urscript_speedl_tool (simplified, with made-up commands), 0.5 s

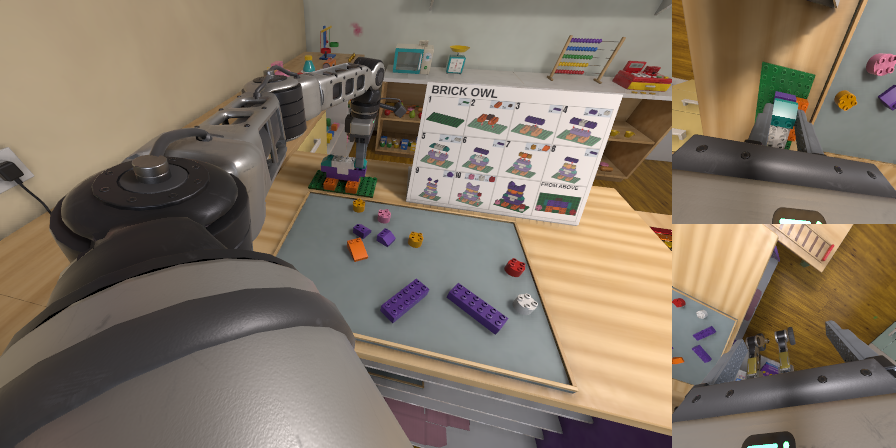R 505 116 -47, 0 100 0, 50 0 -87, 110. L 68 364 652, 0 100 0, -24 0 -97, 30. Base. Head 60 43. Camera 455, 0 68 73, 100 0 0

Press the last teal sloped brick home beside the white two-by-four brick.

right: speedl(in_tool([0.000, 0.000, 0.000, 0.00, 0.00, 0.00]), a=5)
right: rq_move(0)
left: speedl(in_tool([-0.001, 0.000, 0.008, 0.00, 0.00, 0.00]), a=5)
left: rq_move(255)
set_base([0.000, 0.000, 0.000])
set_head([0.00, 0.00])
